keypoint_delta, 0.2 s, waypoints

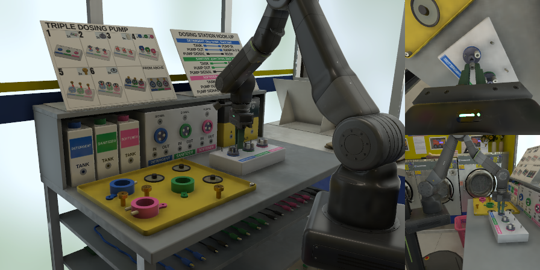R 138 329 1201, 0 100 0, -26 0 97, 12. Base. Camera 418, 0 24 97, 100 -1 0

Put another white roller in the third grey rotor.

R500511501504501485497501512 B500500500
